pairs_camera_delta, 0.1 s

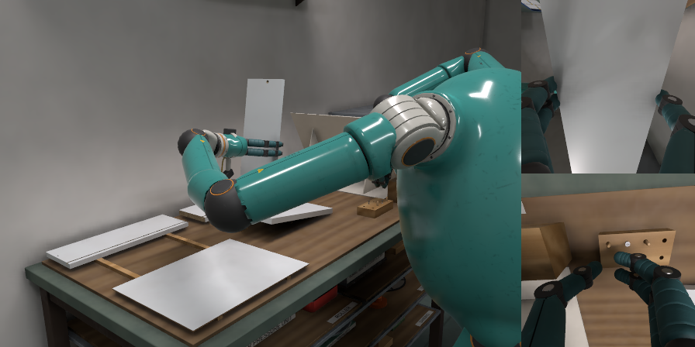R 384 26 1481, 3 97 24, -66 20 -73, 14, tips 0 -16 145, 12 15 147, -12 15 147. L -5 -73 1263, 63 -3 77, -77 -14 63, 110, tips 0 64 146, 12 -63 147, -12 -63 147. Base. Camera 480, -3 -97 -24

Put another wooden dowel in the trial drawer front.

R: position x=+0 y=+0 z=+0 thumb thumb_x=+0 thumb_y=+0 thumb_z=+0 index index_x=+0 index_y=+0 index_z=+0 middle middle_x=+0 middle_y=+0 middle_z=+0 | L: position x=+0 y=+0 z=+0 rotation rx=+0.0 ry=+0.0 rz=+0.1 grip=-15 thumb thumb_x=+0 thumb_y=-41 thumb_z=-1 index index_x=+0 index_y=+34 index_z=+1 middle middle_x=+0 middle_y=+33 middle_z=+1 | base forward=+0 left=+0 turn_left=+0.0
